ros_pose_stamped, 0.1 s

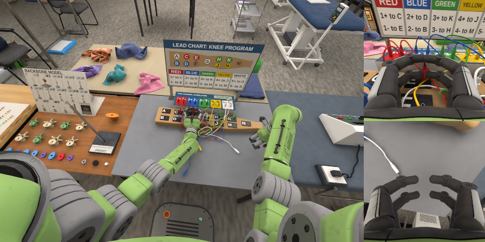R 489 -361 845, 1 0 -100, 32 -95 0, 19, tips 19 -18 130, 18 17 131, -18 18 131, -18 -18 131. L 690 2 847, 100 0 1, 0 -100 1, 0, tips 19 5 130, 18 -5 131, -18 -9 129, -18 10 129. Base. Camera 102 7 1546, 57 6 -82, 11 -99 0
right_pose: {position: {x: 0.4889, y: -0.3609, z: 0.8452}, orientation: {x: 0.987, y: 0.161, z: 0.004, w: 0.001}}
right_gripper: {position: 0.0187}
right_thumb: {thumb_x: 0.0185, thumb_y: -0.0175, thumb_z: 0.1303}
right_index: {index_x: 0.0184, index_y: 0.0171, index_z: 0.1305}
right_middle: {middle_x: -0.0184, middle_y: 0.0179, middle_z: 0.1309}
right_ring: {ring_x: -0.0184, ring_y: -0.0179, ring_z: 0.1309}
left_pose: {position: {x: 0.6905, y: 0.0025, z: 0.8474}, orientation: {x: 0.704, y: 0.001, z: 0.711, w: 0.004}}
left_gripper: {position: 0.0000}
left_thumb: {thumb_x: 0.0190, thumb_y: 0.0050, thumb_z: 0.1296}
left_index: {index_x: 0.0184, index_y: -0.0045, index_z: 0.1311}
left_middle: {middle_x: -0.0184, middle_y: -0.0093, middle_z: 0.1290}
left_ring: {ring_x: -0.0184, ring_y: 0.0102, ring_z: 0.1290}
base: {forward: 0.0000, left: 0.0000, turn_left: 0.000}

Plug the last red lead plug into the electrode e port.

right_pose: {position: {x: 0.4901, y: -0.3610, z: 0.8444}, orientation: {x: 0.987, y: 0.161, z: 0.003, w: 0.001}}
right_gripper: {position: 0.0188}
right_thumb: {thumb_x: 0.0185, thumb_y: -0.0170, thumb_z: 0.1308}
right_index: {index_x: 0.0184, index_y: 0.0170, index_z: 0.1306}
right_middle: {middle_x: -0.0184, middle_y: 0.0179, middle_z: 0.1311}
right_ring: {ring_x: -0.0184, ring_y: -0.0178, ring_z: 0.1310}
left_pose: {position: {x: 0.6866, y: 0.0043, z: 0.8317}, orientation: {x: 0.708, y: -0.002, z: 0.707, w: 0.002}}
left_thumb: {thumb_x: 0.0187, thumb_y: -0.0124, thumb_z: 0.1153}
left_index: {index_x: 0.0184, index_y: 0.0232, index_z: 0.1065}
left_middle: {middle_x: -0.0184, middle_y: 0.0166, middle_z: 0.1095}
left_ring: {ring_x: -0.0184, ring_y: -0.0151, ring_z: 0.1100}
base: {forward: -0.0001, left: -0.0002, turn_left: 0.000}
